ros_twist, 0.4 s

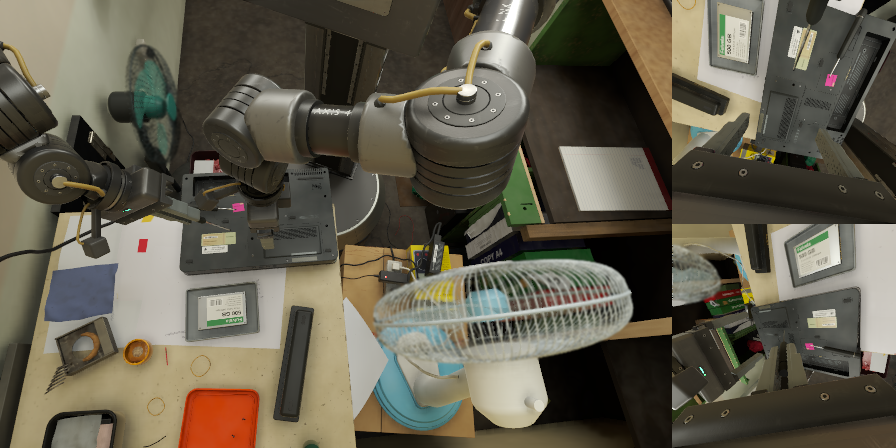R 513 -106 939, -24 52 -82, 34 -74 -57, 10. L 454 11 894, 0 0 -100, -91 -42 0, 92. Base. Camera 681 157 1529, -38 -3 -92, -32 94 10

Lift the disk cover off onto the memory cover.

right_twist: {linear: {x: 0.000, y: 0.000, z: -0.083}, angular: {x: 0.00, y: 0.00, z: 0.00}}
right_gripper: {position: 0.000}
left_twist: {linear: {x: 0.000, y: -0.001, z: -0.084}, angular: {x: 0.00, y: 0.00, z: 0.00}}
left_gripper: {position: 0.092}
cmd_vel: {linear: {x: 0.000, y: 0.000}, angular: {z: 0.000}}
